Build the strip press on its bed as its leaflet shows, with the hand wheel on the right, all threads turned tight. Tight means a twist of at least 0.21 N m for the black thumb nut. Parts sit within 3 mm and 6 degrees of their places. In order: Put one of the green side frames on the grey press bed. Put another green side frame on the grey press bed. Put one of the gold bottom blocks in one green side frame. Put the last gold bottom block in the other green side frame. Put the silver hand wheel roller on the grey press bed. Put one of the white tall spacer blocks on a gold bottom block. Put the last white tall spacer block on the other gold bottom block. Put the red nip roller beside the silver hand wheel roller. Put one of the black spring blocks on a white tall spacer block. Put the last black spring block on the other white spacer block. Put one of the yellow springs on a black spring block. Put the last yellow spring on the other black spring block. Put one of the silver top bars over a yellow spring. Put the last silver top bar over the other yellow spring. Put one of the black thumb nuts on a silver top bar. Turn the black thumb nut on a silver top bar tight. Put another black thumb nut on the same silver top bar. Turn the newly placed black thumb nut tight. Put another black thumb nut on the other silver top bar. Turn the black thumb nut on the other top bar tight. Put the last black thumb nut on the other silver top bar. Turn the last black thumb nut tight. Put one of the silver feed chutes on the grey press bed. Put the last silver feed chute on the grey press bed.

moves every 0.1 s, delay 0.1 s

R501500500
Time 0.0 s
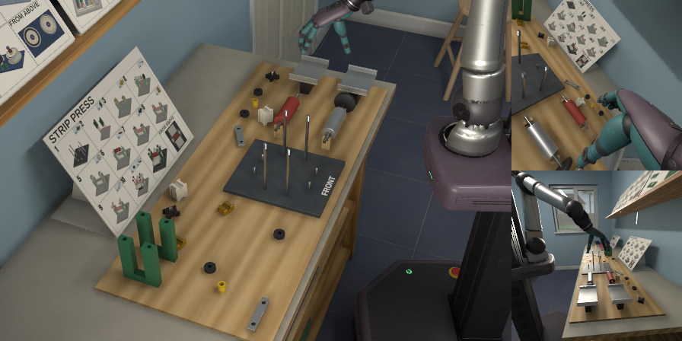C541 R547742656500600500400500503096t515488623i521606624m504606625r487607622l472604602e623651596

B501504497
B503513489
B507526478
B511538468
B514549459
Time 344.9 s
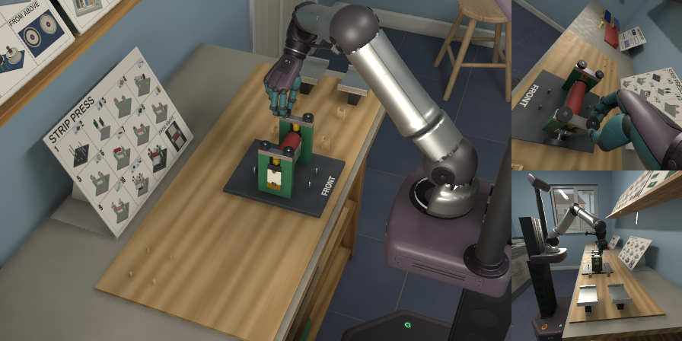C541 R520761615500600501434501425018t515530624i523564625m506563625r490541557l478541552e550673561

R501499499500568501500t504531487r499501499l500501499
R501500499501568501500
R501500499501568500500
R501500499500568500500
R501500499500567500500e506496442
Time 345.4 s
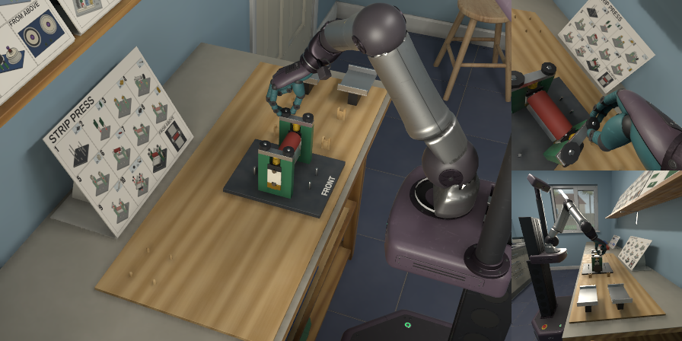C541 R520761614501600500403501525018t515530624i524564625m507563625r490542556l478542551e560662539

R501500500501562500500
R501500500501555500500
R500499500501548500500
R500499500501541500500t504524491i498488496m499489495r500501500
R500499500502527500500t501508498i499496499m500496499
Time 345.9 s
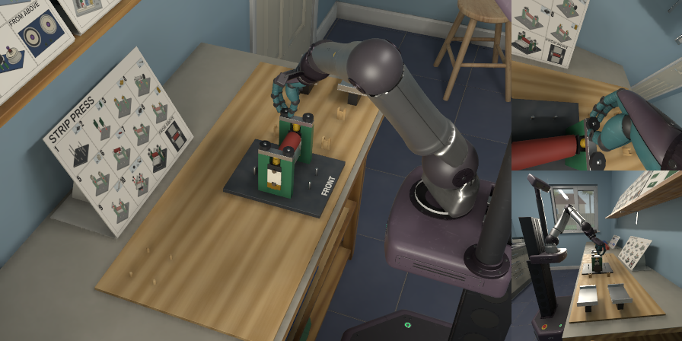C541 R520761614500600499446501584018t515530624i524564625m507563625r490542556l478542551e554667519

R500499500501514500500t500499500i500501500m500501500r500499500
Rt500497500i500503500m500503500r500499500
Rt501496500i500505500m500505500
Rt501493500i500509500m500508500r500499504l500498504
Ri500505500l500499503
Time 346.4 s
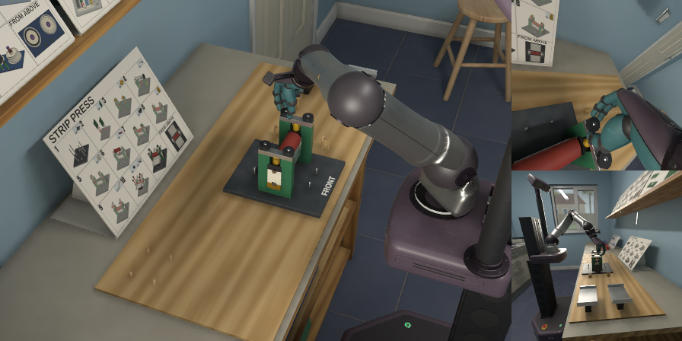C541 R520761614500600500462500592027t514526624i523568625m506567625r490542556l478542551e546678509

Rt500497500m500503500r500499507l501498506
R501499501500497500500l501500503
R502500501500482499500r500500504l500500503
R502501501500466499500r500500502l500500502
R502500501499451500500r500500502
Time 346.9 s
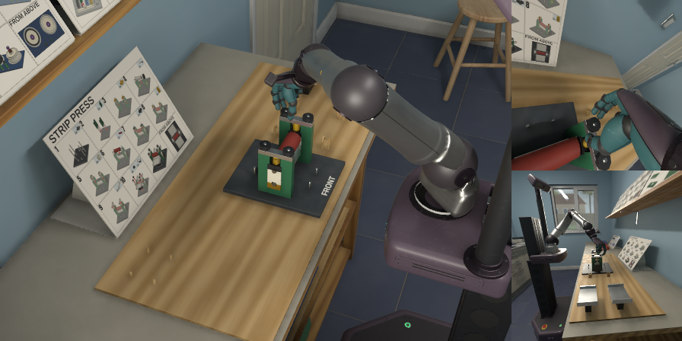C541 R520762614502600500446501584036t515521624i524572625m506572625r490540564l478540557e551671515

R502499501500444501500
R501497501500441501500l501500501
R500497500501439502500
R500498500500439501500l500499501
R501499500500439501500l500499501
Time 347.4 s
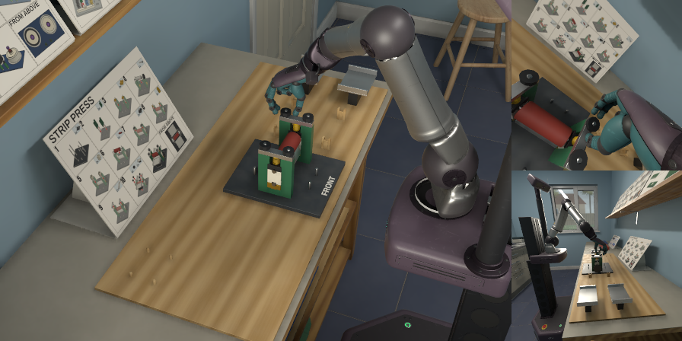C541 R520761614501600501403501523036t515521624i524572625m506572625r490540566l479540559e561661537

R502500500499439500500
R502501500499439500500
R503501499498439500500
R502501499498439500500
R502501499499440499500
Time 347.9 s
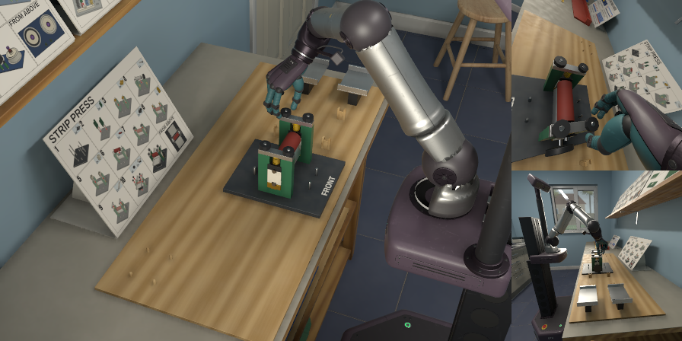C541 R520761615500600502422501438036t515521624i524572625m506572625r490540566l479539560e555668556

R502501500499440499500
R502501500499454499500
R502500500499474499500
hold
Rt500502500i500498500m500498500
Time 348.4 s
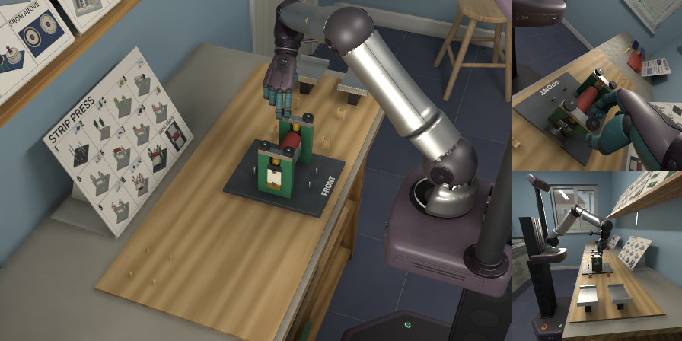C541 R520761615500600500478500402036t515521624i524572625m506572625r490540566l479539560e548677565

Rt500505500i500496500m500495500
R500500499500500500500i500496500
Rt500504500i500496500m500495500
R501500500t500504500i500496500m500496500
Rt500504500i500496500
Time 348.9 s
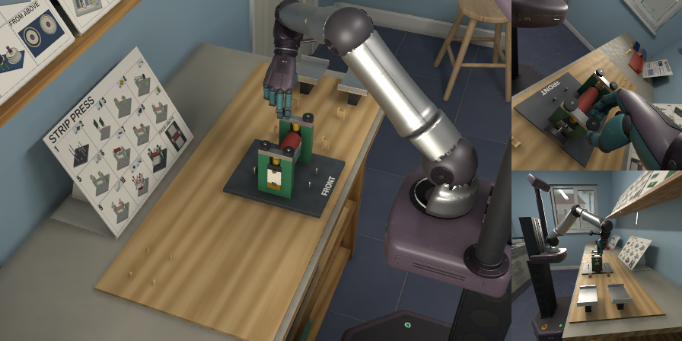C541 R520761614500600500478500402024t515527624i524566625m506565625r490540566l479539560e548677565

Rt500504499i500499500m500498499
Rt501511497i499496499m500494498r500500497l501501498
Rt502515496i499493498m499492497
Rt501513496m499493497r500500497l501500497
Rt501513496i499492498m500492497r500500497l500500498
Rl500500498
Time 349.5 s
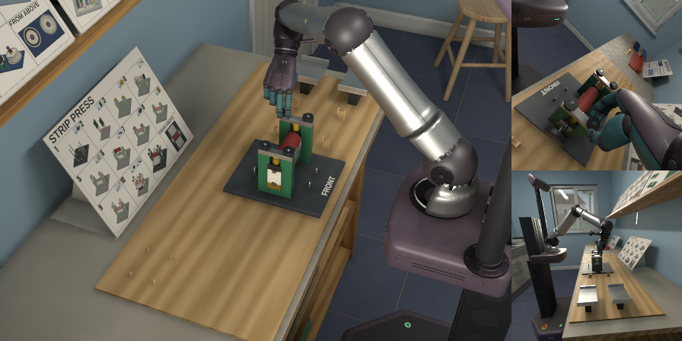C541 R520761615500600500478500402020t515530624i524565625m506564625r490540563l479539557e548677565

Rr500500497l500500498
Rr500500497l501501498
Rl501501498
R501499499500509500500t503522493i499488497m499489496r500501498l500501498
R501499499500521500500t503526491i498486496m499486495r500501498l500500498
R501499499500532500500t503527490l500500498
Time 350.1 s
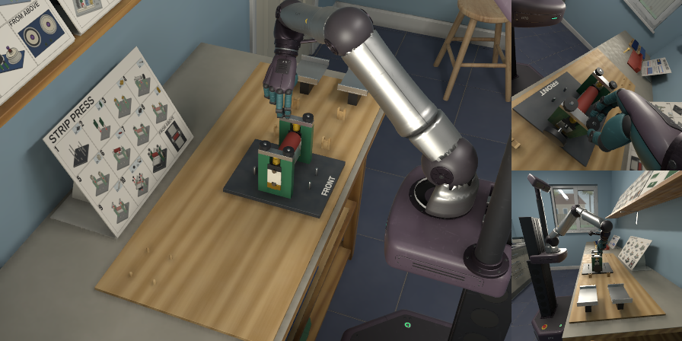C541 R520761614500600500473500404019t514530624i524564625m506563625r490541558l479541553e548677565

R501499500500536500500t504529489i498486495m499486494r500501498l500501498
R501499500500540500500t505530488i498485495m499485494
R501499500500544500500t505531487i498484494m499485493r499501499
R501499500501545500500r499502499
R501499499501542501500t505528489i497486495m500487494r500501500
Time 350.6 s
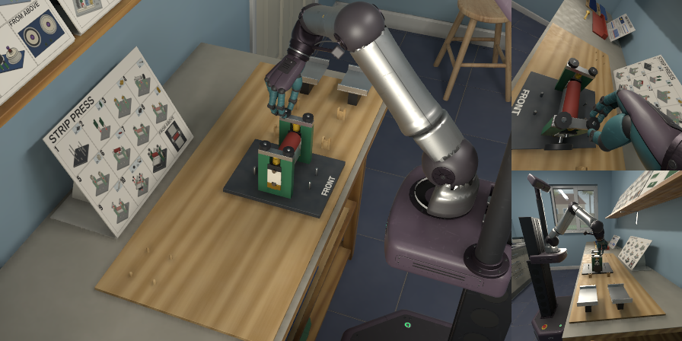C541 R520761614500600500425500434018t514530624i524564625m505562625r490542556l478542551e552671560

R501499499501531501500t502513496i498493498m500494498
Rt500499500i500501500m500501500r500499500
R501499500500506500500t500498500i501503500m500503500r500499500
Rt500496500i500505500m500504500
Rt501493500i500508500m500508500r500498502l500499501
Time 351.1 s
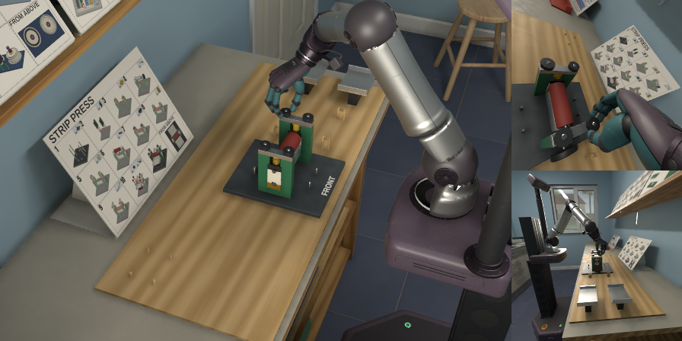C541 R520761614500600500407500463023t514528624i524566625m505565625r490542556l478542551e556666553

Rt501493500i500505500m501507500r500499506l501498505
Rt501496500i500502500m501504500r500499505l500499504
Rl500499503
R501500500500487500500r500500502l500500502
R501500500500469500500r500500502
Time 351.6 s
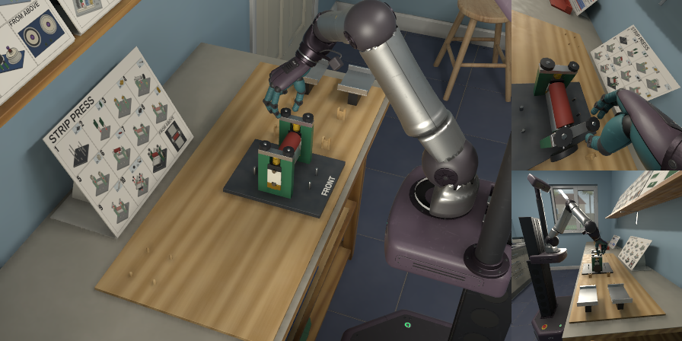C541 R520761614500600500407500463036t515521624i524572625m506572625r490540561l478540555e556666553

R501500500500454500500t500501500r500500502l500500502
R501500500500448500500r500500502
R501499500500446500500r500500502l500500502
R501499500499446500500r500500502
R501499500499459500500r500500502
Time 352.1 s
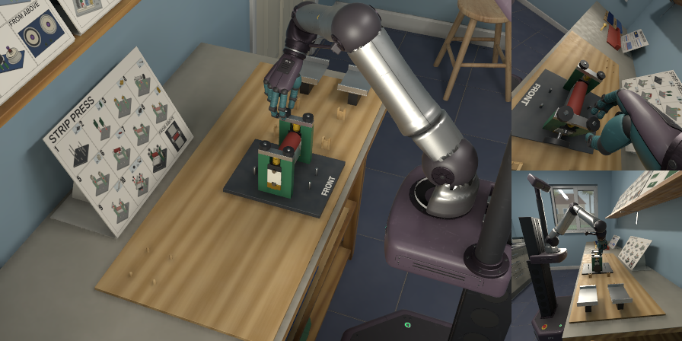C541 R520761615500600501452501412035t515522624i524572625m506572625r490540565l478540558e551673562

R501500500499477500500l501500501
hold
Rt500502500i500498500m500498500l501499501
Rt500504500i500495500m500495500
hold
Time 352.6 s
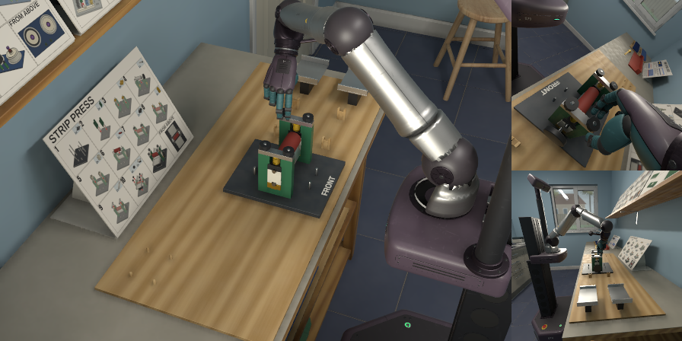C541 R520761615499600500478500402031t515524624i524570625m506570625r490540566l479539560e548677566

Rt500504500i500495500m500495500
Rt500503500i500496500m500496500
Rt500503500
Rt500499500i499499500m500499500
Rt501507499i499496499m500496499r500500499l500500499
Rt501515496i499492498m500492497r500500497l500500497
Rt502519494i499490497m500490496
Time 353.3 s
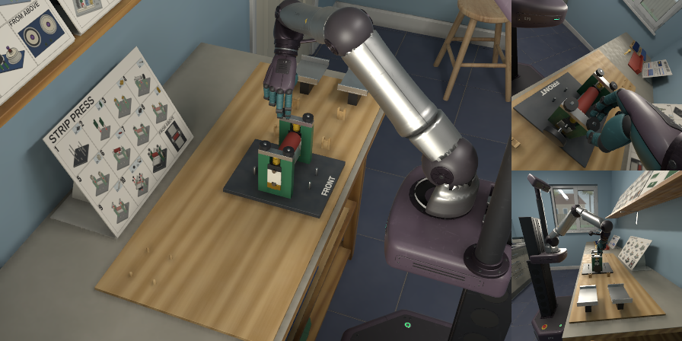C541 R520761614499600500478500402023t515528624i524565626m506565626r490540566l479539560e548677565

Rt501516495m500492496r500500497l501500497
Rt501515496m500491497r500500497l501501497
Rt501513496r500500497
Rt501512497i498492498m499492498r500500497l500500498
Rt501511497m499493497r500500497l500500498
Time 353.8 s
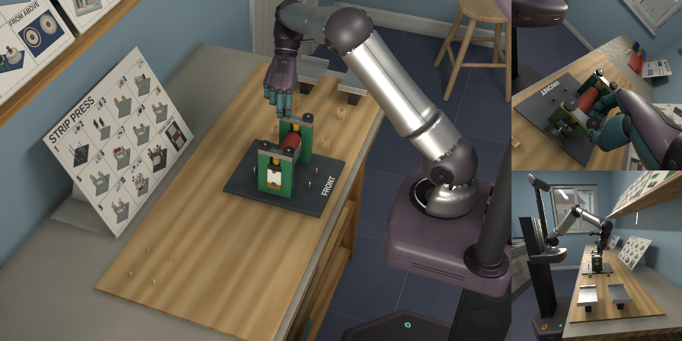C541 R520761614499600500478500402019t515530624i524564625m507564625r490540561l479540555e548677566

Rt501510497i498493498l500500498
Rr500501498l500501498
R501499500500511500500t502519494i498489497m500490496l500501499
R501499500500527500500t503530488i498484494m500485493r499501499
R501499500501542500500i498483494r499501499l500501499
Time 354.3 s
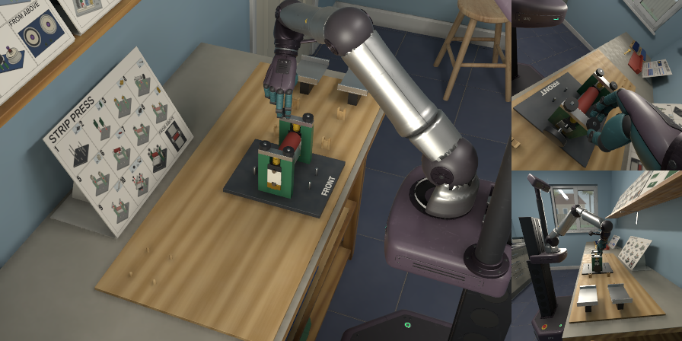C541 R520761614500600500472500404019t515530624i524564625m506564625r491541558l479540552e549676565

R501499500501548500500t504530488m500484493
R501499500500547500500r500501499l500501499
R501499500500543500500m499484493r500501499
R501499500500537500500
R501499500501532500500
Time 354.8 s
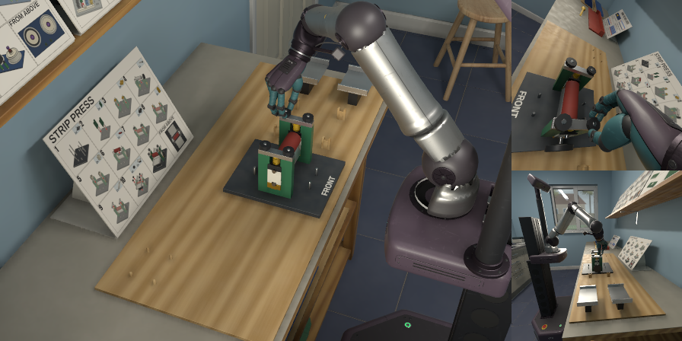C541 R520762614500600500423500437018t512530624i525562625m507564625r490542557l478542551e553670558

R500499501501522501500t509530488r500501499
hold
R501499501500504500500t512530487
R501499501500501500500
Rt513531487
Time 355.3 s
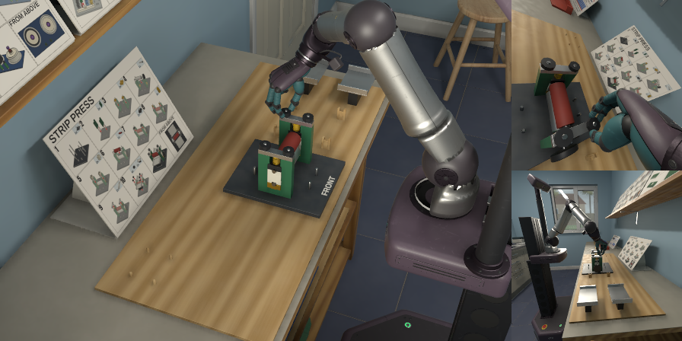C541 R520762614500600500407500463017t510531623i525562625m507563625r490543556l478542551e556666553

hold
R501499500500507500500
R501499500500516500500t513531487i495484494
R501499500500523500500
R501499500501525500500
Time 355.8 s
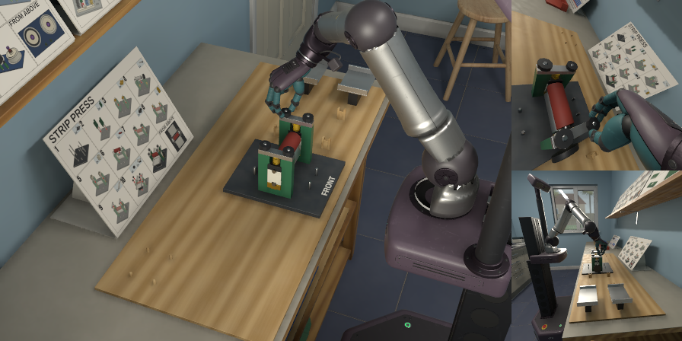C541 R520761614500600500405500470017t511531624i525562625m507563625r490543556l478542551e557666551

R501499500501524500500
R501499500501523500500t514531487
R501499500500517500500
hold
Rt516531486
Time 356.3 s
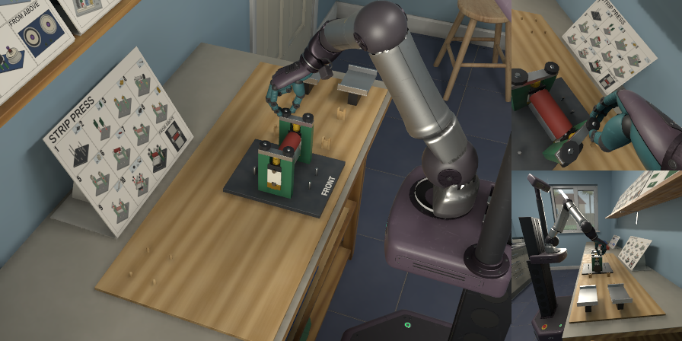C541 R520761614500600500400500503018t511530624i523563625m507563625r490543556l478542551e560662544

hold
hold
R501499500500511500500
R501499500500520500500t517532486
R501499500500526500500
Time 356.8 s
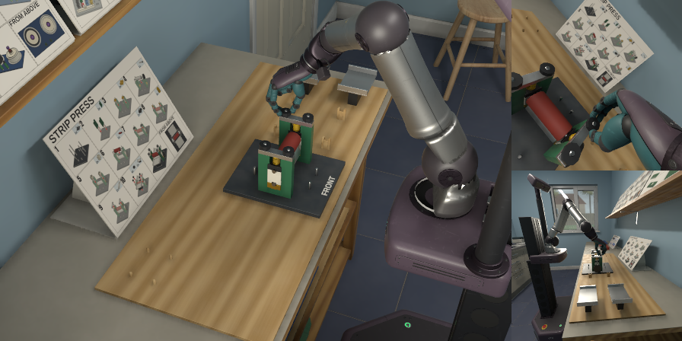C541 R520761614500600500401500514018t511530623i523563625m507563625r490543556l478542551e561662542

R501499500500526500500
R501499500501524500500t519532486i498483494
R501499499501522500500
R501499499501515500500
R500499498500508500500i495481493
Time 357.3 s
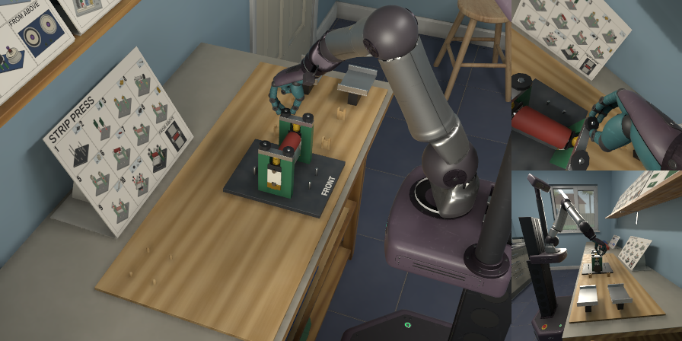C541 R520761615500600500410500543016t510531623i526563625m506561625r490543556l478542551e563660536

hold
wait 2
Rt511516495i497490497m499493497
Rt501500500i501500500m500499500
Rt500498500i500502500m500502500
Rt501496500i500505500m501504500
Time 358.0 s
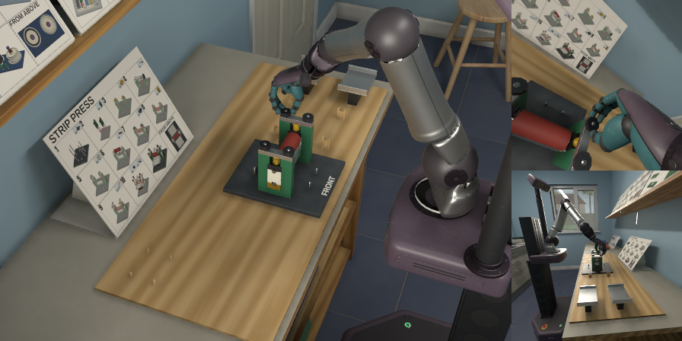C541 R520761615500600500412500547019t508529623i526564626m506562625r490543556l478542551e563660534

Rt504490500i500510500m500511500r500499502l500499501
Rt506487501i499512500m500515500r500497503l501497503
Rt506490501i499507500m500511500r500498506l500499504
Rt503496500m500504500r500499504l500499503
Rt501501500m500499500l500501504
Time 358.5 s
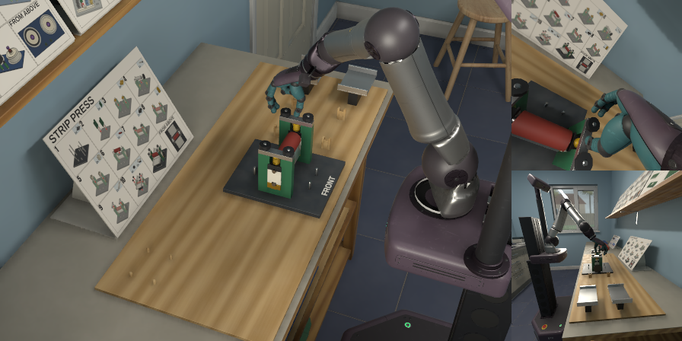C541 R520761614500600500412500547045t514517624i524576626m506577625r490540560l478540554e563660534

Rr500500502l501499504
Rl501499504
Rr500500502
Rr500500502
Rr500500502
Rr500500502
hold
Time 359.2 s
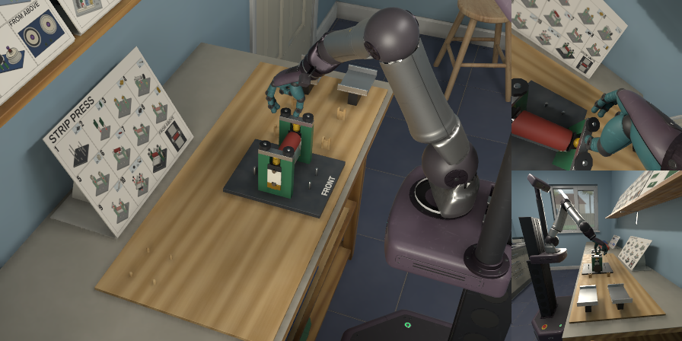C541 R520761614501600500412500547043t515518624i524576626m506575625r490540565l479539559e563660534

R501499500500489500500t501503500i499497499m500499500
R501500500500469500500t501511499i499493499m500495499r500500499l500501499
R502500501500451500500t501504500i499497500m500498500r499500500l500501500
R502499502500441500500t501511498i499494499m500494499r500500498l500500498
R501499501499439501500t500496501i500501501m500500501r500500501l500500501
R501499500499438501500
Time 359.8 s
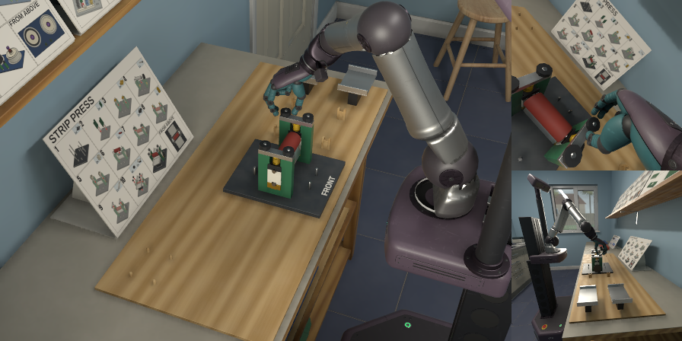C541 R520762614501600501400501503031t516526624i523571625m506572625r490540565l479540559e560662544

R501499500499438501500t499493501i501503501
R502499500499438500500t499497500
R502499500499438500500
R502500500499438500500
R501500500499449500500t500506500i500493500m500495500
